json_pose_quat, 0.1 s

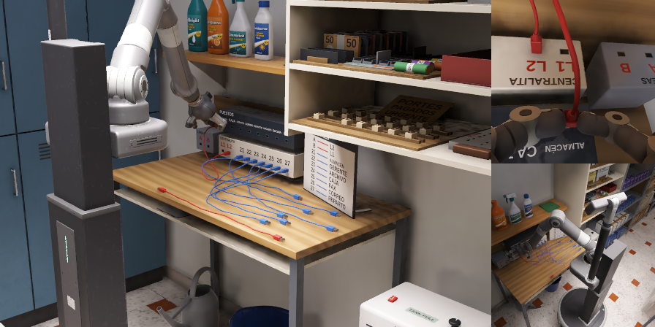R 676 341 968, 69 19 -70, -14 98 13, 8, tips 0 -18 158, 30 100 174, 0 13 159, -30 100 174. Camera -933 -1673 1544, 63 72 -27, 75 -66 0
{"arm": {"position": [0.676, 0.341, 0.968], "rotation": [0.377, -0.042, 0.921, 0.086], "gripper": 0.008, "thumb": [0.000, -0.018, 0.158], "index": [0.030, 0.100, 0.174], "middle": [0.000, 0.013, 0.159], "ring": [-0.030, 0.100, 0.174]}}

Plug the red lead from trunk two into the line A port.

{"arm": {"position": [0.669, 0.340, 0.967], "rotation": [0.376, -0.042, 0.922, 0.086], "gripper": 0.000, "thumb": [0.000, -0.001, 0.147], "index": [0.030, 0.099, 0.175], "middle": [0.000, -0.011, 0.143], "ring": [-0.030, 0.100, 0.175]}}
